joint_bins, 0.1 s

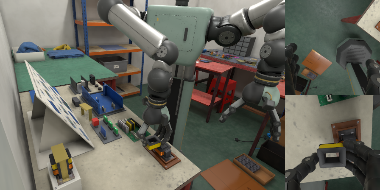R joints 101 -7 -117 77 -65 17 31, 517 84 80, 0 0 -100, -82 57 0, 46, tips 0 -33 145, 23 28 147, 0 31 146, -23 29 146. L joints -27 130 16 125 -56 20 -124, 425 366 190, 0 0 -100, 0 -100 0, 126, tips 0 76 145, 23 -74 147, 0 -74 147, -23 -74 147. Torso joints 726. Base. Camera 990 237 495, -83 -36 -43, -43 90 6

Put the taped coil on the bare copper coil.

127 124 128 128 128 127 127 64 128 128 128 128 128 128 128 128 128 128 128 128 128 128 128 128 128 128 128 255 128 128 128 128 128 128 128 128 128 128 128 128 128 128 128 128
